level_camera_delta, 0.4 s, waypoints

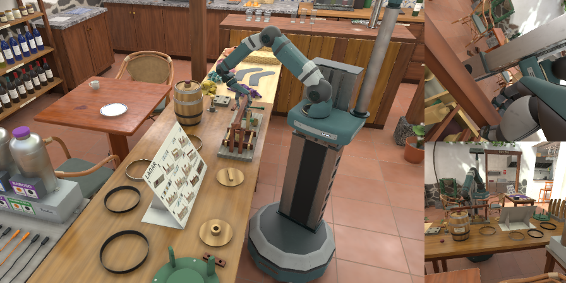R 175 844 1545, 1 93 -37, 96 -11 -27, 22, tips 15 29 125, 23 66 124, 4 66 123. Base. Camera 1049, 0 57 82, 100 0 0

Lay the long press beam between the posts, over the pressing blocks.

R500519500494500491485t501522493i499488496m501489496 B500500500
